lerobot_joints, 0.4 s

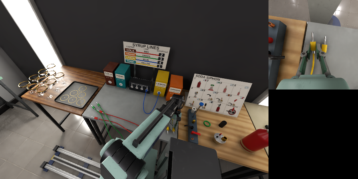R joints 113 77 50 57 -18 -104 146, -189 -389 32, -10 52 -85, 98 19 0, 16. Torso joints 714. Base. Head -73 45. Camera -22 92 857, 21 -68 -71, -96 -29 0
{"j1.pos": 113.1, "j2.pos": 76.8, "j3.pos": 49.8, "j4.pos": 57.3, "j5.pos": -17.8, "j6.pos": -103.8, "j7.pos": 145.8, "grip.pos": 17, "t1.pos": 714.3, "forward.pos": 0.0, "left.pos": 0.0, "turn_left.pos": 0.0, "pan.pos": -73.1, "tilt.pos": 44.9}

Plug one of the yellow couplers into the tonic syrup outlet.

{"j1.pos": 104.3, "j2.pos": 84.4, "j3.pos": 34.7, "j4.pos": 42.1, "j5.pos": -20.8, "j6.pos": -108.3, "j7.pos": 137.4, "grip.pos": 0, "t1.pos": 714.3, "forward.pos": -0.3, "left.pos": 0.0, "turn_left.pos": 0.0, "pan.pos": -73.0, "tilt.pos": 44.9}
